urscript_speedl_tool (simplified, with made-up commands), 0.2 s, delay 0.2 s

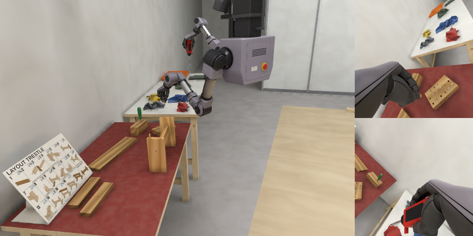R 87 167 2165, -4 99 14, -99 -6 13, 32, tips -6 20 121, 22 63 123, 5 71 125, -14 78 122, -32 66 110. L -124 512 1799, -9 100 2, 55 6 -83, 0, tips 16 -41 124, 21 -54 125, 5 -54 126, -12 -42 58, -27 -39 53. Base. Camera 801, -2 34 94, 100 6 0

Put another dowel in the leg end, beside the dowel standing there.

right: speedl(in_tool([0.000, 0.000, 0.000, 0.00, 0.00, 0.00]), a=5)
right: rq_move(211)
right: set_thumb([0.000, 0.000, 0.000])
right: set_index([0.000, 0.000, 0.000])
right: set_middle([0.000, 0.000, 0.000])
right: set_ring([0.000, 0.000, 0.000])
right: set_little([0.000, 0.000, 0.000])
left: speedl(in_tool([0.000, 0.000, 0.000, 0.00, 0.00, 0.00]), a=5)
left: rq_move(255)
left: set_thumb([0.000, 0.000, 0.000])
left: set_index([0.000, 0.000, 0.000])
left: set_middle([0.000, 0.000, 0.000])
left: set_ring([0.000, 0.000, 0.000])
left: set_little([0.000, 0.000, 0.000])
set_base([-0.151, 0.123, -0.09])
